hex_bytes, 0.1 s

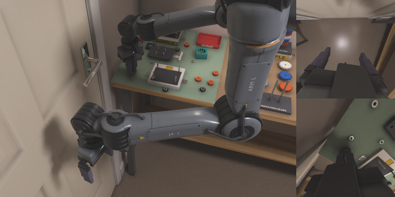R -70 830 958, 0 100 0, 84 0 54, 11. L -147 782 474, 0 100 0, 47 0 88, 94. Base. Camera 852, 0 72 69, 100 0 0

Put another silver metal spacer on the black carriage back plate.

7C288376D800800800FF1800800800800800800000800800800
